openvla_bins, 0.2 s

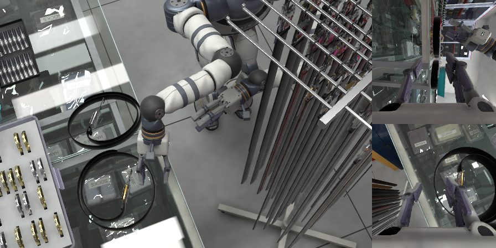R -91 151 1544, -2 83 56, -100 -5 4, 54. L 45 -3 1677, -80 58 -13, -10 -35 -93, 54. Camera 1559, -1 -41 -91

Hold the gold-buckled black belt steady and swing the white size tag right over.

128 130 129 128 128 128 109 128 128 128 128 128 128 115
